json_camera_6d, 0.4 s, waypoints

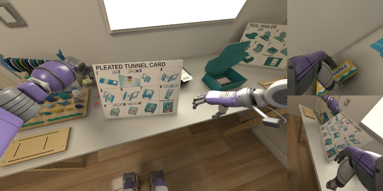R 275 70 431, 0 60 80, -80 -48 36, 68, tips 15 5 125, 21 88 125, 4 88 125, -12 89 122. L -359 -121 697, 0 59 81, 30 77 -57, 45, tips 16 -15 125, 21 -75 125, 3 -76 126, -13 -75 122. Base. Camera 1328, 0 -59 -80
{"right": {"position": [0.275, 0.070, 0.431], "rotation": [-0.596, 0.646, -0.477, -0.803, -0.478, 0.356], "gripper": 0.068, "thumb": [0.015, 0.005, 0.125], "index": [0.021, 0.088, 0.125], "middle": [0.004, 0.088, 0.125], "ring": [-0.012, 0.089, 0.122]}, "left": {"position": [-0.359, -0.121, 0.697], "rotation": [0.953, -0.247, 0.176, 0.303, 0.767, -0.566], "gripper": 0.045, "thumb": [0.016, -0.015, 0.125], "index": [0.021, -0.075, 0.125], "middle": [0.003, -0.076, 0.126], "ring": [-0.013, -0.075, 0.122]}, "base": [0.000, 0.000, 0.000]}

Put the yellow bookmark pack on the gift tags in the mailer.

{"right": {"position": [0.275, 0.070, 0.431], "rotation": [-0.596, 0.646, -0.476, -0.803, -0.478, 0.356], "gripper": 0.069, "thumb": [0.015, 0.005, 0.124], "index": [0.021, 0.089, 0.125], "middle": [0.004, 0.088, 0.125], "ring": [-0.012, 0.089, 0.122]}, "left": {"position": [-0.348, -0.151, 0.618], "rotation": [0.961, -0.224, 0.164, 0.278, 0.770, -0.575], "gripper": 0.031, "thumb": [0.015, -0.029, 0.123], "index": [0.021, -0.069, 0.124], "middle": [0.004, -0.071, 0.125], "ring": [-0.013, -0.073, 0.121]}, "base": [0.000, 0.000, 0.000]}
